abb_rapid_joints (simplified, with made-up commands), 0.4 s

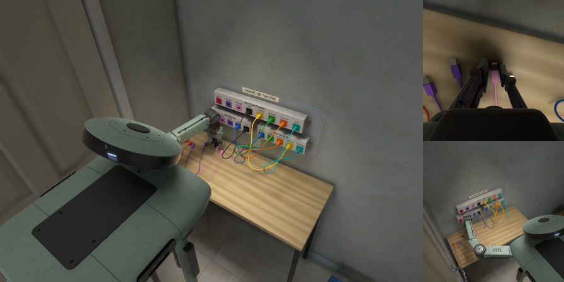R joints -63 87 86 76 -81 -83 -26, 827 262 24, 19 4 -98, 21 -98 0, 22. Torso joints 589. Base. Camera -167 -499 1123, 59 48 -65, 59 -81 -6
MoveAbsJ [-62.5,86.8,86.4,76.3,-81.3,-82.7,-25.8], v10, fine, tool0;
g_MoveTo 21.9;
Set_torso [588.9];
Set_base [0.0,0.0,0.0];

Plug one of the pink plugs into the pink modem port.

MoveAbsJ [-62.7,86.8,86.3,76.1,-81.2,-82.9,-26.2], v10, fine, tool0;
